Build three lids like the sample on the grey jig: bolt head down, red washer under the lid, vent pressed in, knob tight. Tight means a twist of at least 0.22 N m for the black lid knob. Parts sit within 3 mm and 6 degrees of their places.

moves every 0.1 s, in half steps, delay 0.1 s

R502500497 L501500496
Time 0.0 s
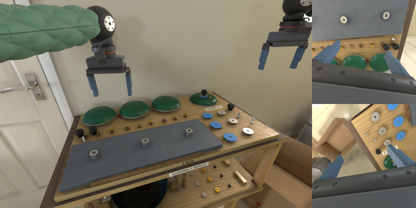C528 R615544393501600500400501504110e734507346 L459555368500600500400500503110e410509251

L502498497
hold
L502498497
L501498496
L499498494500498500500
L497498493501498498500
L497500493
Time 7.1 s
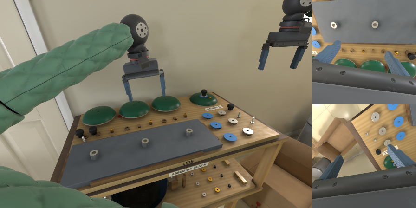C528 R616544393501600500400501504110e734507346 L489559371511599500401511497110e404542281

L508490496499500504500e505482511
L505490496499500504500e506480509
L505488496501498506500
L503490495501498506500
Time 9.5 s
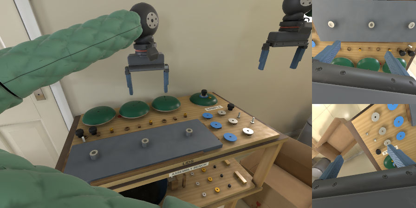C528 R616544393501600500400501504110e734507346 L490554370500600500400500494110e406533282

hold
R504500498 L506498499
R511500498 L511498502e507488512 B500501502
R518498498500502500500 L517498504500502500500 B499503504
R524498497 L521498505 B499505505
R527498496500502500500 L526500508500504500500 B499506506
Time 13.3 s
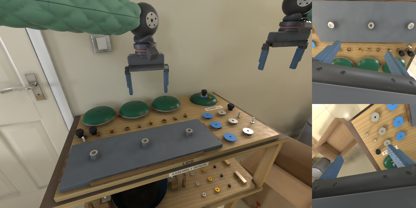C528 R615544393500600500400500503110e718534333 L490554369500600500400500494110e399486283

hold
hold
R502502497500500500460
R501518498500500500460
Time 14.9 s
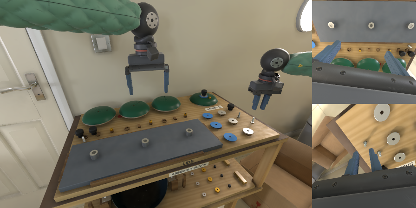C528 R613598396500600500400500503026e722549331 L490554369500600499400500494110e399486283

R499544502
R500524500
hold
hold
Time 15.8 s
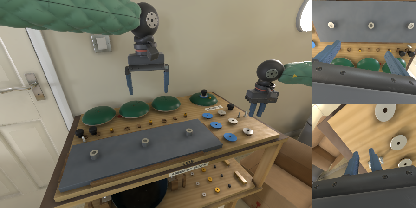C528 R612602396500600500400500503026e722550331 L490554369500600500400500494110e399486283

hold
hold
R502490501499506502500
R501480503499514502500
R493474510500520500500
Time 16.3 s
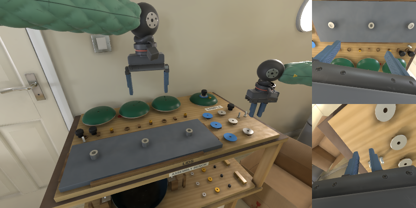C528 R612601397500600500400500506026e722550331 L490554369500600499400500494110e399486283

R485476519500526500500
R478480529500530500500
R474484535500534500500
R471494536500534500500e458480551
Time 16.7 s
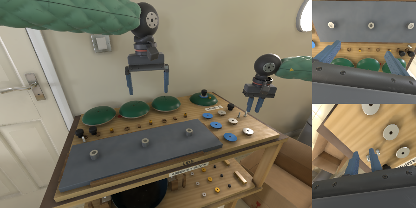C528 R608596402500600500404500528026e717547337 L490554369500600500400500494110e399486283

R471504536500534500500
R479518527502532501500
R486530517502528501500
R494528508500522500500
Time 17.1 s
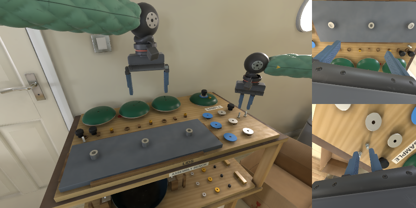C528 R603599408500600500413500550026e713546343 L490554369500600499400500494110e399486283

R498520503499516502500
R503510499
R504504498
hold
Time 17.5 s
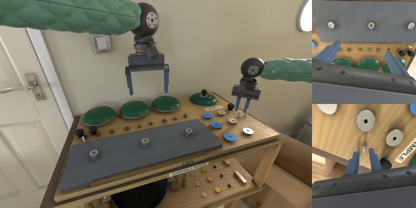C528 R602602409500600499417500556026e712547344 L490554369500600500400500494110e399486283

hold
R501516498
R499532497
R501532498501500498500
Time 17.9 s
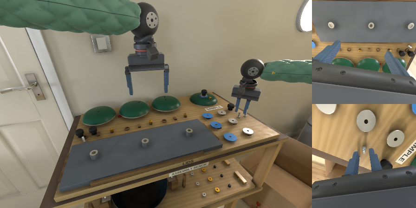C528 R602606409500600499417500556026e712548344 L490554369500600500400500494110e399486283

R500518500
R501508498
hold
hold
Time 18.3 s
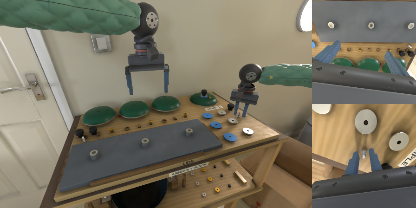C528 R602608409500600500417500556026e712549345 L490554369500600500400500494110e399486283

R503500499502500501474
hold
hold
hold
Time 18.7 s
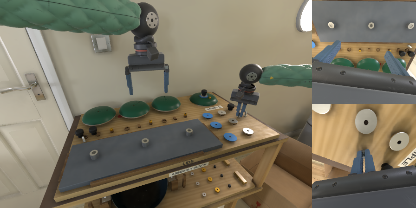C528 R602608409500600501417500556006e712549344 L490554369500600500400500494110e399486283

R501494498 L499500497500500500460
R501478498e485488514 L484508499500500500460
R496462495500496500500 L466520501500500500460
R482444488500492500500 L444532500500500500460
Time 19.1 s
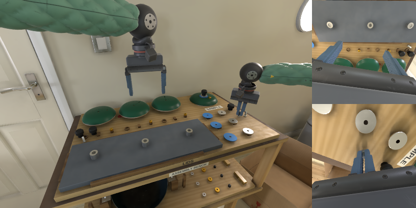C528 R602605409500600501416500555006e712547344 L487556369500600499400500494080e396488282

R463438480500490500500 L427540501500500500460e461544486
R441444469500488500500 L414548502500500500464e456550480
R425454461499486502500 L407554502e455554477
R415468454499486502500e437472556 L402556501e455556477
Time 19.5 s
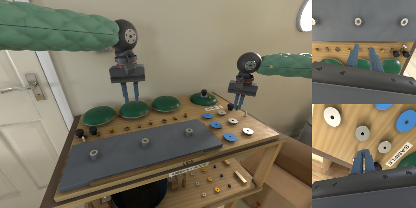C528 R590593403500600501412500548006e706542350 L469566370501600499400501494026e387496275

R411478453499486502500e431472559 L401554503e456556475
R409486452500486500500e425474560 L401556503e461554476
R407492451500486500500e422480561 L401556503502500501500e464554475
R409492452500486500500e419482558 L404554502e467552477
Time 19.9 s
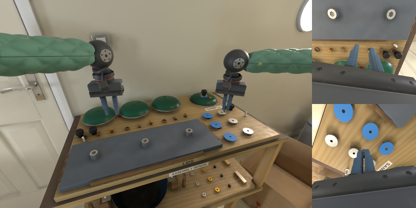C528 R568590393500600500407500538006e694536360 L446580371501600500400501494026e378507267

R410492451499484502500e414482558 L405556501e470552480
R410494451499484502500e411484556 L405560501e474552482
R411496453499486502500e407486555 L408556503e479548488
R411500453500486500500e401488553 L417556501e481544492
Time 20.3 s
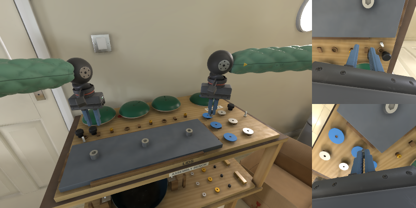C528 R551589384500600500404500528006e678532370 L428591372501600500400501494026e371516260

R412504455500486500500e400490550 L428554502
R420512457499488502500e406498545 L451546501e486548503
R431518463499490502500 L470534501e485554507
R453526473501492503500 L488518499e492538512
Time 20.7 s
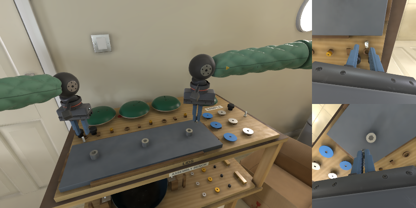C528 R534592376500600500402500520006e661529378 L416601372501600500400501494026e367525257

R474528485502492501500 L498504499
R493518493
hold
hold
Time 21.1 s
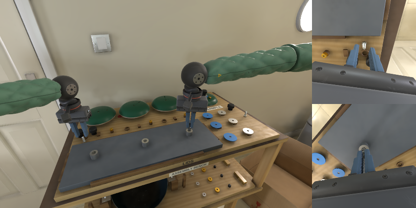C528 R530596374500600500401500516006e657531380 L416602372500600500400500494026e367526257

hold
hold
L501498498
L501496498
L501496498
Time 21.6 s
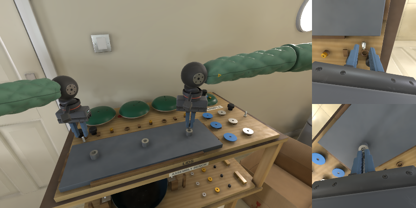C528 R530596374500600500401500516006e657531380 L415602372500600500400500494026e367526256

L501496498
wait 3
R503504499
R503510499500498500500
R503512499
